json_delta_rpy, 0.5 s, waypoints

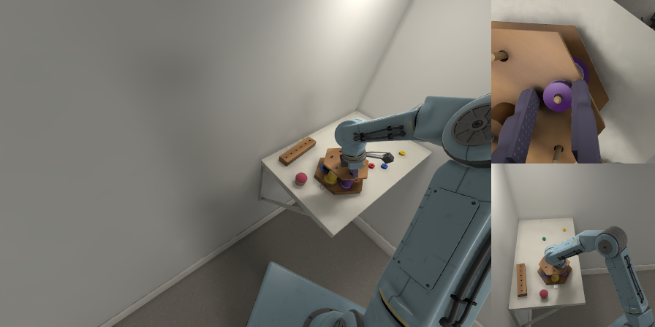R 562 39 109, 9 -40 -91, -97 -25 1, 31. Base. Camera 10 218 655, 59 28 -76, 43 -90 0

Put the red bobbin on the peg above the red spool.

{"arm": {"position": {"x": 2.6, "y": -3.5, "z": 18.8}, "rotation": {"roll": 0.6, "pitch": -0.2, "yaw": 0.5}, "grip": 0.49}}
